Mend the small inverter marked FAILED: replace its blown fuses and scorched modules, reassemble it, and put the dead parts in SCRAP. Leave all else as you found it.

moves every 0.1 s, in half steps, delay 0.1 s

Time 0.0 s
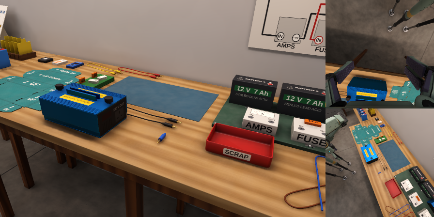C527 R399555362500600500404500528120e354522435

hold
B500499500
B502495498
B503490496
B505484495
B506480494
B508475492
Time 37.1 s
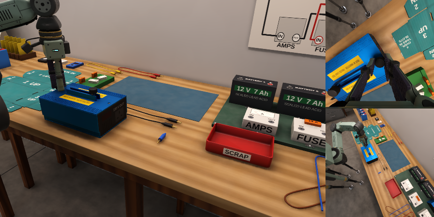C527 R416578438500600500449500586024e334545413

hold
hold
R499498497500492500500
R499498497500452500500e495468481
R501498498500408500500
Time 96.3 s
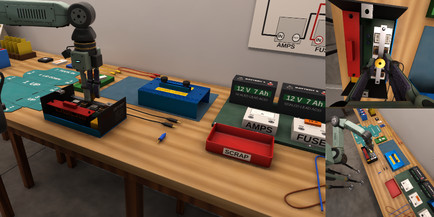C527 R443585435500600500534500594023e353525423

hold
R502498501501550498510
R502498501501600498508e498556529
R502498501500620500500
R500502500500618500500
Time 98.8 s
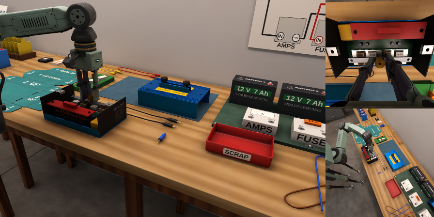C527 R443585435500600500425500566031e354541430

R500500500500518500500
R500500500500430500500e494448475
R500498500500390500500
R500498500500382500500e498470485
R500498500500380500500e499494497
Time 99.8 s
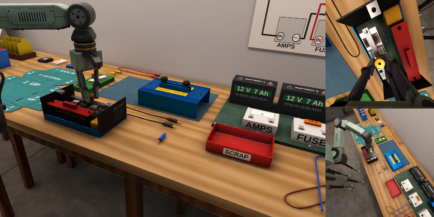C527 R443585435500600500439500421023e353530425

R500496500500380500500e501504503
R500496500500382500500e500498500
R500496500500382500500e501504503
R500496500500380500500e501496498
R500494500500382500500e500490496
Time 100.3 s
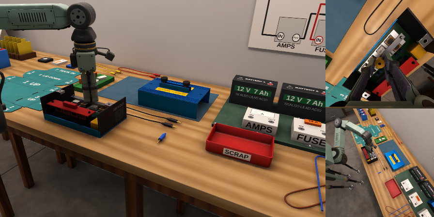C527 R443585435500600500545500411023e353531425

R500494500500382500500e500500500
R500494500500380500500e501504503
R500494500500380500500e497496498
R500494500500382500500e501494498
R500494500500382500500e499494497
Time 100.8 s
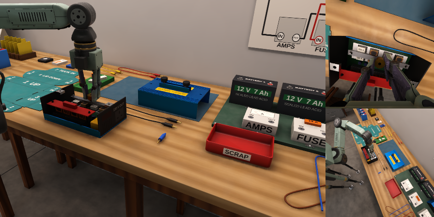C527 R443585435500600500600500502023e353530425

R500492500500380500500e499494497
R500492500500382500500e499504502
R500492500500382500500e500486493
R500492500500388500500e501462479
R499496497500432500500
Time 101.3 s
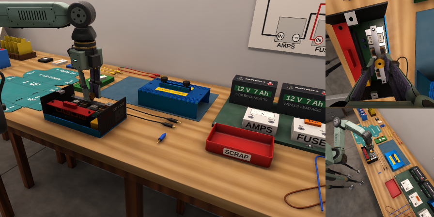C527 R443584435500600500543500590023e353526423

R500500500500476500500
hold
hold
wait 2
R500502500
hold
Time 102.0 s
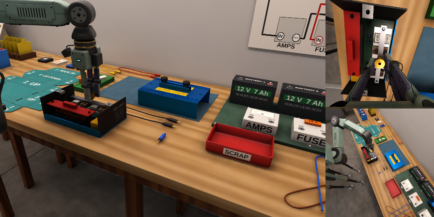C527 R443584435500600500534500594023e353525422

hold
hold
R498476499
R502454501500506500500
R514460520500536500500
R529476541500568500500
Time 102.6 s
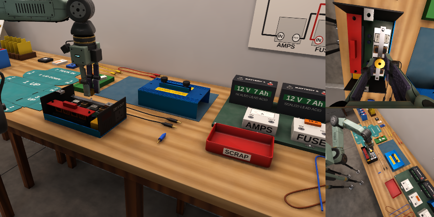C527 R443578435500600500538500592023e355524423

R541490560500592500500e548546560
R547496569500604500500e557554563
R552500572501608498500
R551502574503608499500
R549502573503606499500e562518533
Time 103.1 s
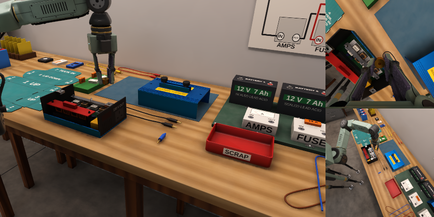C527 R455576452500600499597500526023e371537438

R551500574503606499500e563502524
R553500575503608499500e565508524
R553502575503610499500e569510521
R549506570501608498500e563498513
R544510567502610497500e558504512
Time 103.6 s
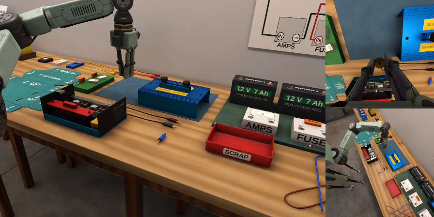C527 R470577472499600499573499432023e389538444

R538522556504610498500e547520512
R529538544504608498500
R517556527503604499500
R507570511501596498500
R502572504501572498500
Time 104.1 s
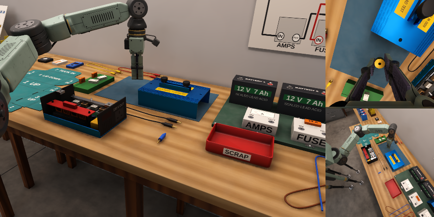C527 R478587483500600500481500402023e397547447

R499558502501538498500
R500538500500516500500
R500524500
R501510498
R500504500500500500500
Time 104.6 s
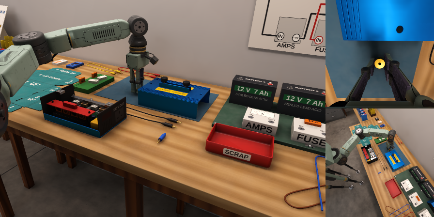C527 R478598484500600500456500410023e396552447

hold
hold
R500504500500500500511
hold
hold
hold
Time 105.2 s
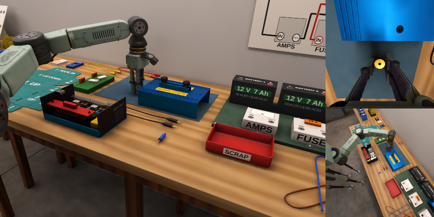C527 R478599484500600500456500410030e396552447

hold
hold
R500484500
R500456500
R495428492e502450492
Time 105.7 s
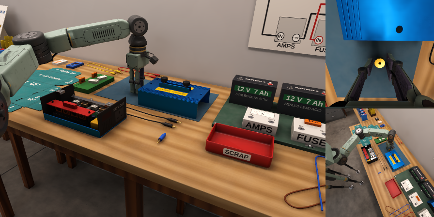C527 R478595484500600500456500410034e396550447

R489410484e493430484
R473422460500500500497
R452456429
R436482409
R430494403
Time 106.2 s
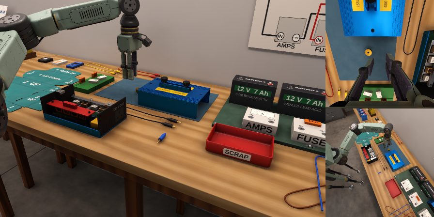C527 R468579469501600501456501410031e383538442

R432500404
R431502402
R431502402497500501497
R434502405
R444502419
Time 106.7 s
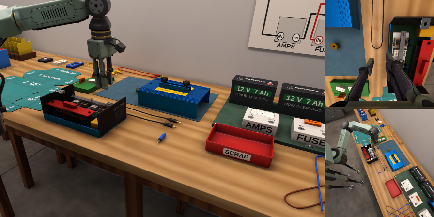C527 R449579444501600501456501410028e361538433

R458502439
R473502460
hold
hold
hold
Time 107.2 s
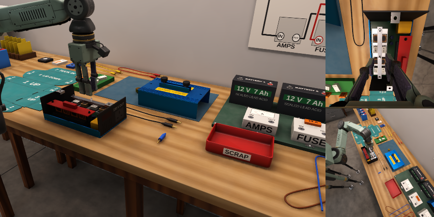C527 R443579435501600500456500410028e354538430

R500500500499500502500
R500502500
R500518500
R500534500
R500538500
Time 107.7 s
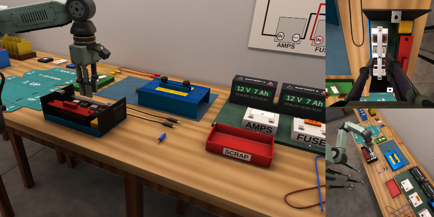C527 R443583435500600500456500410028e354540430

R500532500
R500526500
R500518500
R500508500
hold
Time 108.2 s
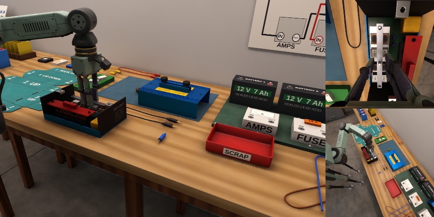C527 R443589435500600500456500410028e354543431

hold
R500500500500500500472
hold
hold
hold
hold
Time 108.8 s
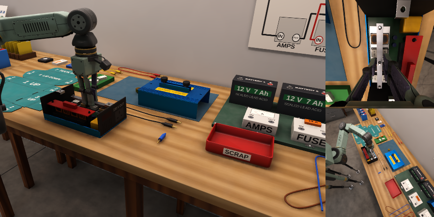C527 R443589435500600500456500410014e354543431

hold
hold
hold
hold
hold
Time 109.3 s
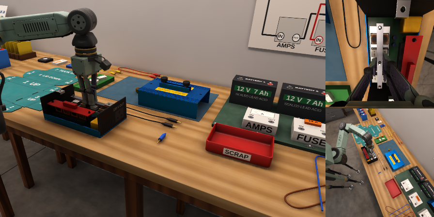C527 R443589435500600500456500410014e354543431

R500478500
R500452500
R503432507
R508428521
R524448557
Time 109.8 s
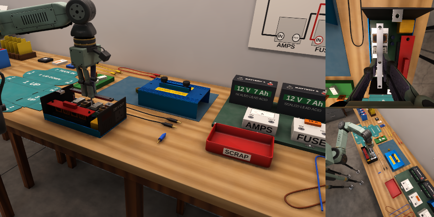C527 R443578436500600500456500410014e356537430

R538476591
R543496606
R544500609
R545504610
R543512606
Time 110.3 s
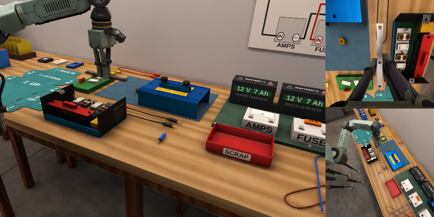C527 R454573461500600498456498410014e373536438

R539534597
R533558581
R519584549
R507596519
R501584503
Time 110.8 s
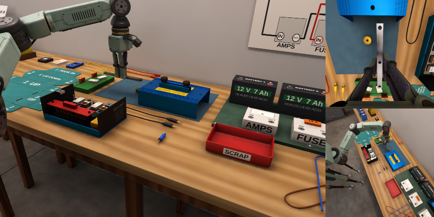C527 R462587481499600499456499410014e382545444

R498558499500500500500
R498536499
R500522500
R500510500
hold
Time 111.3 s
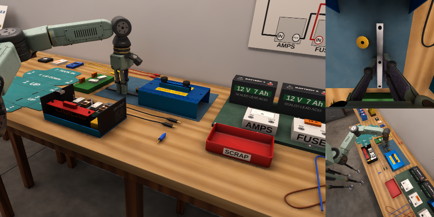C527 R462599481500600499456499410014e381549444

hold
R500502500500500500512
hold
hold
hold
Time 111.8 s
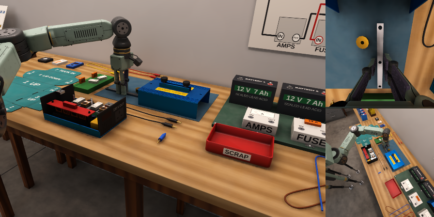C527 R462599481500600500456499410025e381549444

hold
hold
R500488500
R500460500
R499426497
R499402494
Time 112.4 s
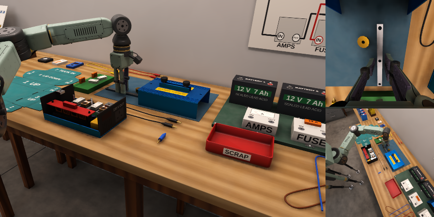C527 R462593481500600499456499410026e382545444

R486406473
R468430438
R452460410
R448482398
R446498397
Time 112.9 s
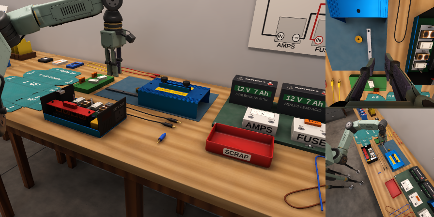C527 R454575466500600500456500410026e370536437

R444502396
R445502394
R446500392e433490452
R445502394497500501503e432474439
R446502397e436480440
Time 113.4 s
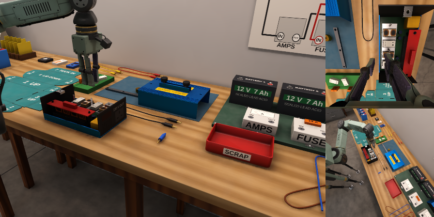C527 R439575438500600501456501410026e350534425

R455502413
R469502436
R480502460
R492500483
hold
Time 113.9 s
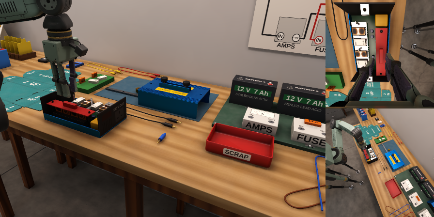C527 R430575420500600500456500410029e342533417

hold
hold
R501520498
R501538498
R500540500
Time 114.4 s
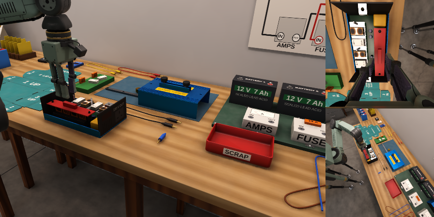C527 R430578420499600500456499410029e341535418

R499534502
R500526500
R500518500
hold
R500502500
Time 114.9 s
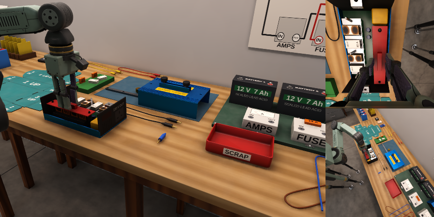C527 R430585420500600499456499410029e341538418

R500500500501500498471
hold
R500500500500500500500
hold
hold
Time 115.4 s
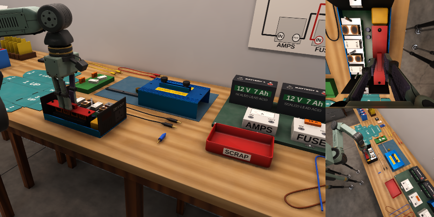C527 R430585420500600500456500410013e340538418

hold
hold
hold
hold
hold
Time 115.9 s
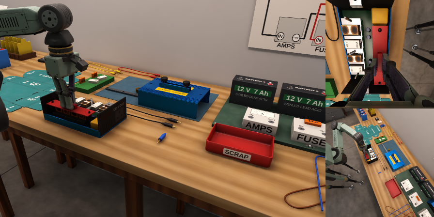C527 R430585420500600500456500410011e341538418

R500476500
R500448500
R502424504
R508416517
R527440552
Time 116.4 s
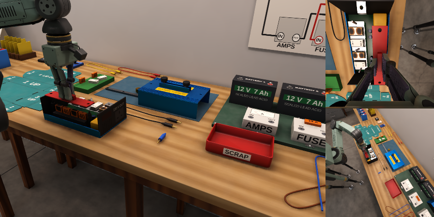C527 R430573421500600500456500410011e343532418

R545472587
R553496601
R555502602e561490542
R556502607
R555502606
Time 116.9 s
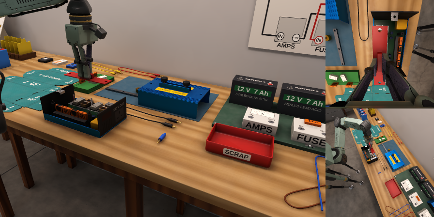C527 R443567445500600499456499410011e360529429

R552510602
R552524600
R543556583
R530586558
R514600530
